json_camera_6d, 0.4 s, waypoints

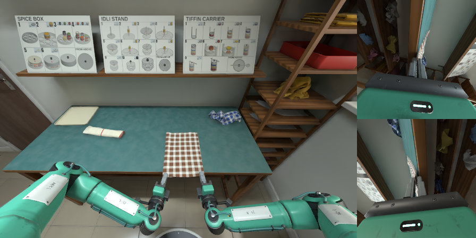R 123 300 679, -9 -49 87, 4 87 49, 7. L -69 308 678, 20 -48 85, 5 -87 -50, 3. Base. Head 0 42. Camera 1470, 0 -74 -67
{"right": {"position": [0.123, 0.300, 0.679], "rotation": [0.995, -0.076, 0.064, 0.035, 0.871, 0.491], "gripper": 0.007}, "left": {"position": [-0.069, 0.308, 0.678], "rotation": [-0.978, -0.145, 0.152, 0.051, -0.867, -0.496], "gripper": 0.003}, "base": [0.000, 0.000, 0.000], "head": [0.000, 0.733]}

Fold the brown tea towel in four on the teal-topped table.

{"right": {"position": [0.123, 0.303, 0.681], "rotation": [0.995, -0.077, 0.064, 0.036, 0.871, 0.490], "gripper": 0.000}, "left": {"position": [-0.069, 0.308, 0.678], "rotation": [-0.978, -0.145, 0.153, 0.052, -0.867, -0.495], "gripper": 0.001}, "base": [0.000, 0.000, 0.000], "head": [0.000, 0.733]}
